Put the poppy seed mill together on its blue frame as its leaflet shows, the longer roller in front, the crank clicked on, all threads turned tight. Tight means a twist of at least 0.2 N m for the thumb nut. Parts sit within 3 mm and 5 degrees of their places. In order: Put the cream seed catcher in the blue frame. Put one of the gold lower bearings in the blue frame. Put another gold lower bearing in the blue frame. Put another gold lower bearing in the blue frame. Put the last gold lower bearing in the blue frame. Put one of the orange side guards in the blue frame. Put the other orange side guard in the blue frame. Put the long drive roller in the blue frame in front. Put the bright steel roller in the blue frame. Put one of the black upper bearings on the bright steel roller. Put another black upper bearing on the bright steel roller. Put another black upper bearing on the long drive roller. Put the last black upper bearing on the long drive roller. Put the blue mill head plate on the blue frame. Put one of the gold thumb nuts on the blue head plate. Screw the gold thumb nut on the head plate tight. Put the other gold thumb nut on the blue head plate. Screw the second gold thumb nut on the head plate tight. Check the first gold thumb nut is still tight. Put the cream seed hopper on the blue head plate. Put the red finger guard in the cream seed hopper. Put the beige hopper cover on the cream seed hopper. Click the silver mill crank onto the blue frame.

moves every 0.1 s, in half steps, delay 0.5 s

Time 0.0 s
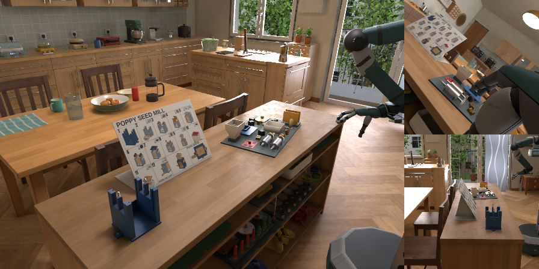C525 R673630550454588510417453530096t515488623i521606624m504606625e663534557

hold
R490486503501500496500
R471464506499498490500
R448440511498496484500
R431420515499496478500
R422408522499496474500
R417404530499496474500
R415412545499500474500
R417424566497506475500
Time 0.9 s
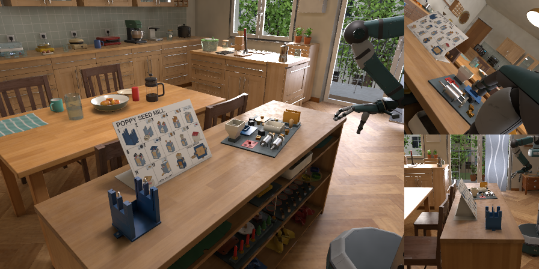C525 R669625551458590509414457529096t515488623i521606624m504606625e661526557

R422440587497512479500
R428460604496516481500
R437478615498518486500
R444490622497518490500
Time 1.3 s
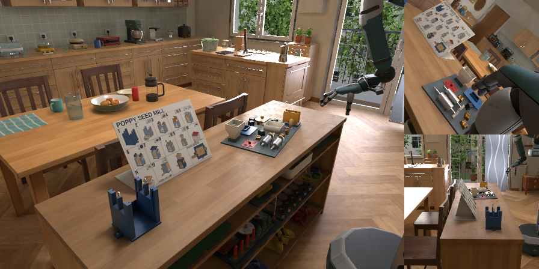C525 R652606556476597508407474527096t515488623i521606624m504606625e667482556

R449496624499518492500
R451498627499516492500
R454500621499514494500
R457500611499512494500
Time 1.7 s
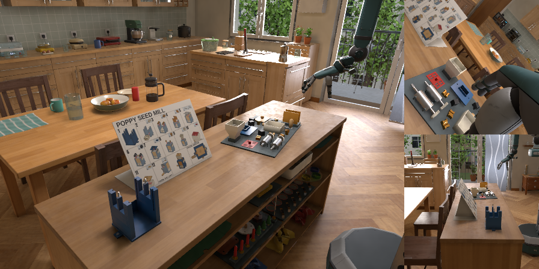C525 R636595576491599507407489536096t515488623i521606624m504606625e682459558

R466502592499510496500
R475502567498506498500
R487500541500504498500
R496500518
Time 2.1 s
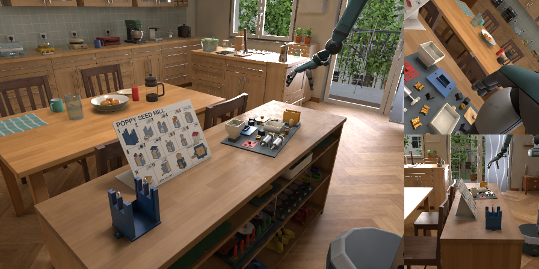C525 R624594603499600505412496548096t515488623i521606624m504606625e685462568

hold
hold
hold
Rm500498500
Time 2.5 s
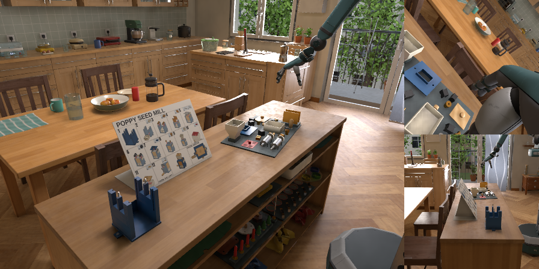C525 R617594620503600504415500553096t515488623i521606624m504606625e684469575

Ri498500500m500481499
Ri496500500m500456485
Ri495500500m501445462
Rm502460457
Ri498500500m502483470
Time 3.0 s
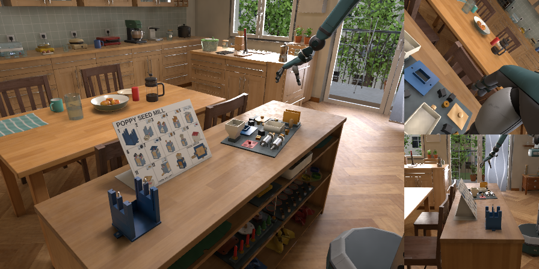C525 R617594621503600504416500554096t515488623i521606624m504606625e684470576

Rm501496488
Rm500499494
Rm500500495
R500502500
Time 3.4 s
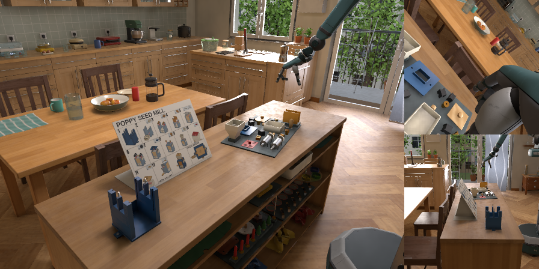C525 R617594621503600504416500554076t515488623i517605624m505552598e684470576

R500510500e500510500
R500522500e500522500
R500534500e500534500
R500542500e500540500
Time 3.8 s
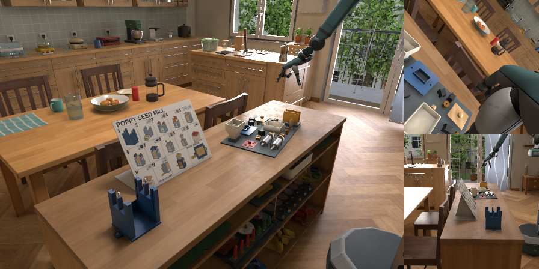C525 R617594621503600504416500554072t515488623i516606624m506543577e684470576

R500548500e498546502
R500548500e498546502
R500542500e500542500
R500542500e500542500
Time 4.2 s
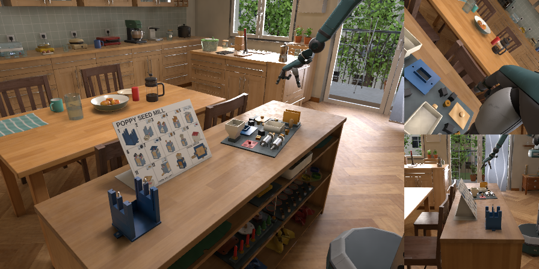C525 R617598621503600504416500554072t515488623i516606624m506543574e684472576

R502542498e500542500
R502542500e500542500
R500540500e500540500
R500540500e500540500
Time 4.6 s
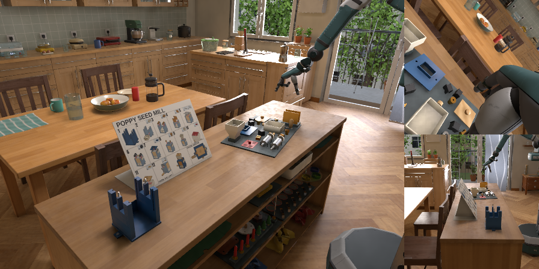C525 R617608621503600504416500554072t515488623i516606624m506543574e683482577

R500540500e500542500
R500542500e500542500
R500540500e500540500
R500540500e500540500
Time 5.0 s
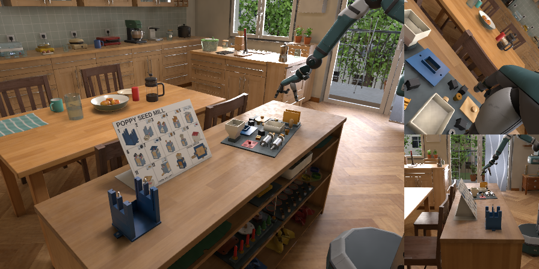C525 R617617621503600504416500554072t515488623i516606624m506543574e683492577

R500538500e500540500
R500538500e500540500
R500540500e500540500
R500540500e500540500
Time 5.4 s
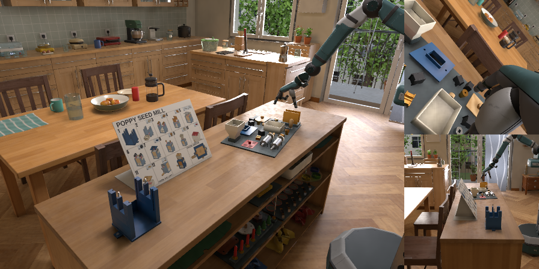C525 R617626621503600504416500554072t515488623i516606624m506543574e683501577

R500538500e502538500
R502532500e504534499
R502522500e504526497
R500510500
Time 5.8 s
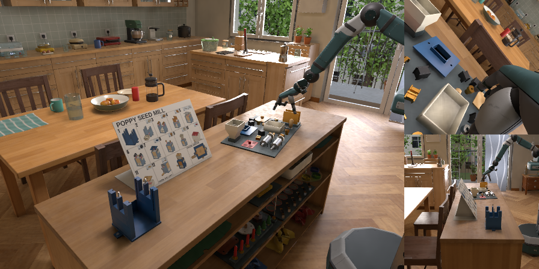C525 R617635621503600504416500554072t515488623i516606624m506543574e683509577

hold
hold
hold
hold
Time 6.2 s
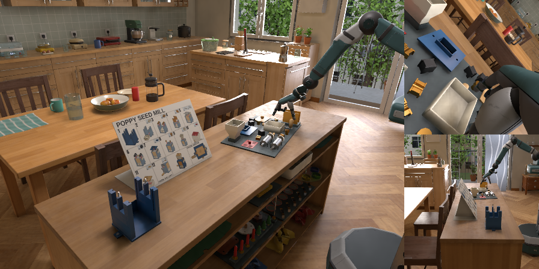C525 R617643621503600504416500554072t515488623i516606624m506543574e683518577

Rt500507502i500494502
Rt500512502i500489502
Rt500511501i500488501
Rt500511500i500489500
Rt500509499i500490499
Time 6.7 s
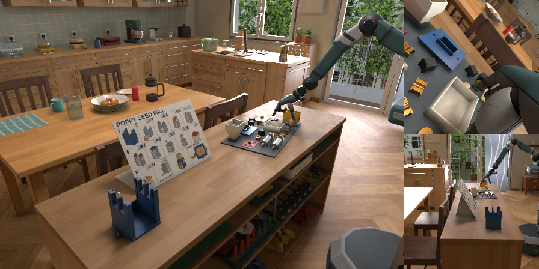C525 R617644621503600504416500554072t515488623i516606624m506543574e684519576

Rt500510500i500489500
Rt500511500i500488500
Rt500511500i500488500
Rt500510500i500488500
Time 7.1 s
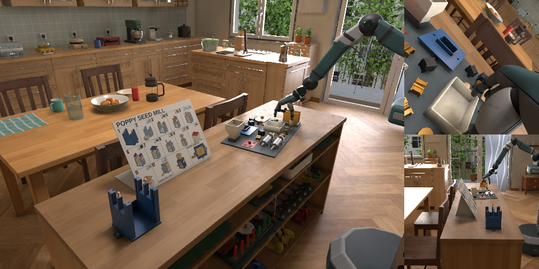C525 R617644621503600504416500554054t515500625i516593626m506543574e684519576

Rt500509500i500488500
Rt500509500i500489500
Rt500510500i500494500
Rt500504499i500495499
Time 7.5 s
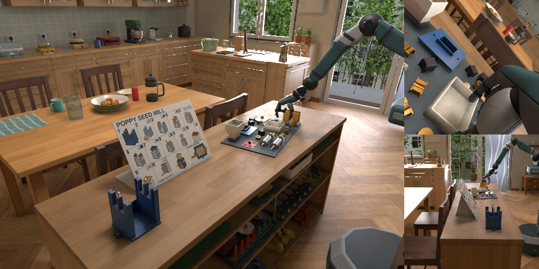C525 R617644621503600504416500554034t515512625i516579626m506543574e684519576

Rt501516495i502482494m500500498
Rt500505499i500495499m500501500
Rt501515496i502488496m500500498
Rt500497501i499505502m500500501
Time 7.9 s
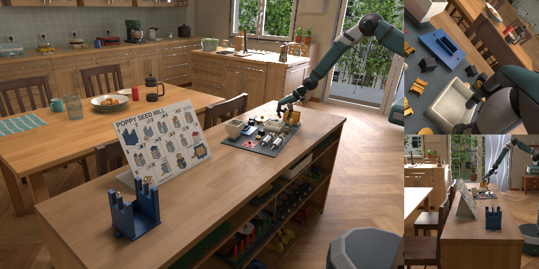C525 R617644621503600504416500554015t515524625i516564626m506543574e684519576

Rt499495502i498510502
Ri498511503
hold
hold
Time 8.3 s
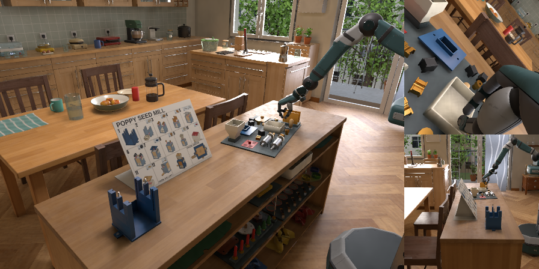C525 R617644621503600504416500554000t516535622i517554623m506544573e684520576

R500526500
R502550500
R502558500
R502552500
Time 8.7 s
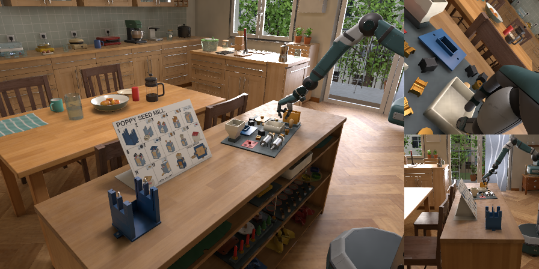C525 R617644621503600504416500554006t515532624i515561625m506544574e684520576

R502540500
R500528500
R500516500
hold
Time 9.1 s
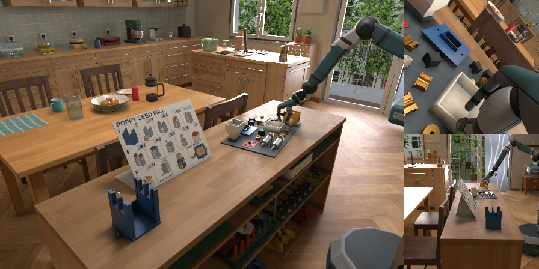C525 R617651621503600504416500554007t515531624i515562625m506544574e682523578

hold
hold
Rt500505500i500495500
hold
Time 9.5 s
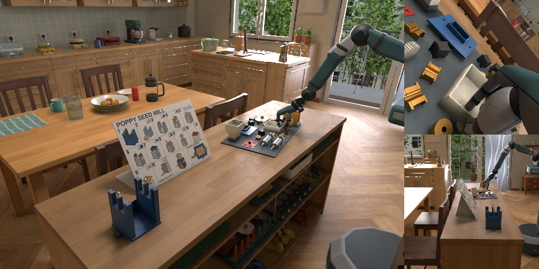C525 R617659621503600504416500554007t515531624i515562625m506544574e679530580

Rt500505500i501494500
Rt500504500i501494500
Rt500504500i501494500
Rt500504500i501495499
R500500500504496499500t500501500i500497499
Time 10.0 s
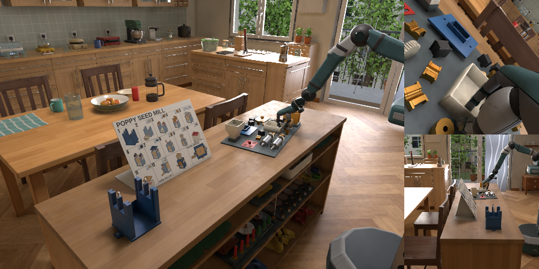C525 R617659621503600504416500554003t515534624i515560626m506544574e679531580

R502502502509486495500t501510496i502489495m500500499
R503502506517476492500t502519492i503480491m500500497
R505500509524466489500t503525488i505475487
R507500509530462488500m500500497
